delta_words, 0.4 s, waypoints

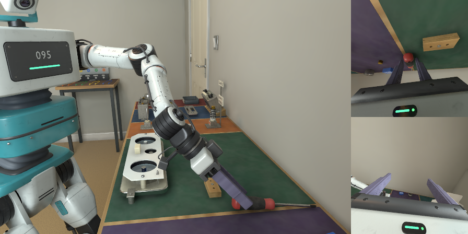R -205 -101 328, 100 7 6, 6 -11 -99, 128. L 155 364 504, 68 72 -10, 2 11 99, 42. Base. Camera 395, -1 29 96, 100 3 0

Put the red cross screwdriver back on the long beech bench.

R right 0 L left 30 up 74 away 4 tipaway 0 B500500500
